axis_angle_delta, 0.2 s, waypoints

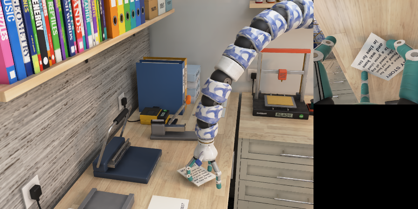R 704 73 43, 1 0 -100, 78 -63 0, 109, tips 0 -75 147, 50 26 146, -51 25 146. Camera 579 1130 786, 26 -89 -38, -96 -27 -4

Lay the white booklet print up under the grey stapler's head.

position: 0.0 0.0 0.2; rotation: -0.06 1.00 0.06 0.2; gripper: 9.4; thumb: 0.0 0.1 0.0; index: -2.1 -0.3 -0.1; middle: 2.1 -0.3 -0.1
